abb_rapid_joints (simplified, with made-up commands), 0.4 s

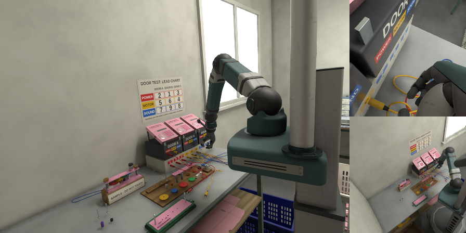R joints 42 53 100 13 73, 495 -343 74, 41 41 -82, -23 -82 -52, 10, tips 17 29 106, 17 66 108, 7 43 74. Torso joints 721. Camera -76 733 527, 58 -79 -18, -81 -57 -10
MoveAbsJ [42.0,53.1,99.7,12.6,73.0], v10, fine, tool0;
g_MoveTo 10.4;
Set_thumb [17.4,29.0,106.5];
Set_index [17.4,65.6,108.0];
Set_middle [6.6,43.4,74.1];
Set_torso [720.8];

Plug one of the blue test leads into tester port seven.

MoveAbsJ [43.9,51.0,94.0,30.2,45.4], v200, fine, tool0;
g_MoveTo 43.2;
Set_thumb [15.0,4.9,123.1];
Set_index [14.9,88.6,124.4];
Set_middle [6.6,43.3,73.7];
